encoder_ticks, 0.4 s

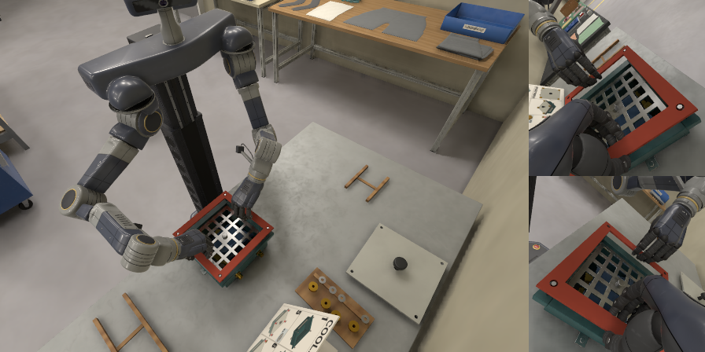R joints 78 66 -79 84 101 -94 -84, 403 -338 128, 0 0 -100, 0 100 0, 19, tips 15 29 124, 21 63 125, 4 64 125, -13 64 122, -27 60 109. L joints -21 37 -18 86 39 -93 -40, 404 -128 129, 0 0 -100, 1 100 0, 19, tips 15 -29 125, 21 -63 125, 4 -63 126, -13 -63 122, -28 -60 109. Torso joints 647. Base. Camera 836 -440 916, -47 45 -76, 74 67 -5
2932,2794,1148,3004,3202,976,1096,19,15,29,124,21,63,125,4,64,125,-13,64,122,-27,60,109,1812,2469,1838,3026,2497,984,1593,19,15,-29,125,21,-63,125,4,-63,126,-13,-63,122,-28,-60,109,647,0,0,2048

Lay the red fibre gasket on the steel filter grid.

2934,2786,1144,3002,3194,980,1089,5,16,43,120,20,55,123,5,60,123,-13,62,122,-27,60,109,1813,2458,1836,3025,2493,994,1588,4,15,-43,121,21,-56,123,4,-59,124,-12,-58,120,-27,-60,109,647,0,0,2048
